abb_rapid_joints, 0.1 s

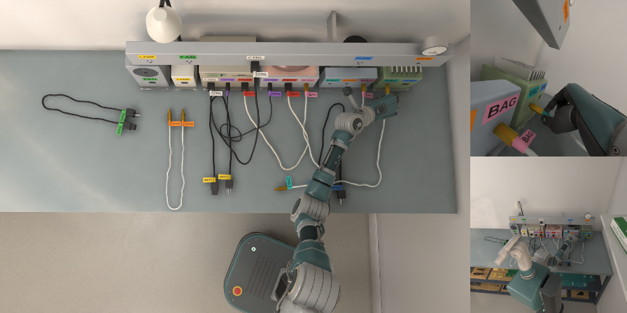R joints 3 28 94 67 -64 -41 82, -59 -838 887, -25 -59 -77, -70 -44 56, 0, tips 16 38 124, 16 57 125, 6 43 72, -10 40 63, -21 39 57. Torso joints 760. Base. Camera 304 -279 2125, 5 -13 -99, -93 -38 0
MoveAbsJ [2.7,28.3,93.9,66.6,-64.1,-41.4,82.2], vmax, fine, tool0;
g_MoveTo 0.0;
Set_thumb [15.8,38.0,124.1];
Set_index [16.4,56.8,125.4];
Set_middle [6.1,43.5,71.5];
Set_ring [-9.8,39.9,63.5];
Set_little [-21.0,39.2,57.2];
Set_torso [759.7];
Set_base [0.0,0.0,0.0];

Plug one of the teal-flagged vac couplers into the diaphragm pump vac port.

MoveAbsJ [3.0,29.8,93.2,64.3,-65.3,-41.5,83.5], vmax, fine, tool0;
Set_thumb [18.3,67.1,110.4];
Set_index [21.9,26.9,109.8];
Set_middle [6.1,43.5,69.1];
Set_ring [-9.9,40.2,61.1];
Set_little [-20.0,39.2,54.6];
Set_base [-0.1,0.1,-0.1];
